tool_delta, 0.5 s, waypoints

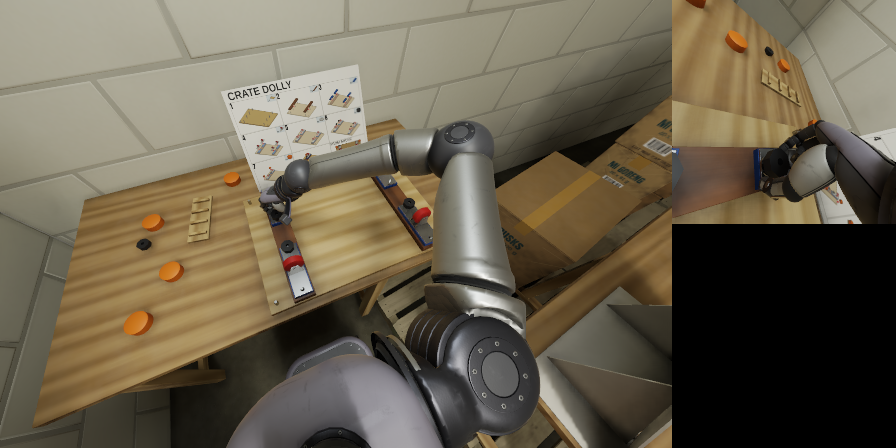R -169 525 369, 0 100 0, -92 0 38, 26, tips 12 12 104, 13 65 106, 5 37 62, -9 34 55. Base. Head -23 57. Camera 594, 0 84 54, 100 0 0

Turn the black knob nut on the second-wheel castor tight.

R480474500500500500499t500500500i500500500m500500500r500500500 B500500500
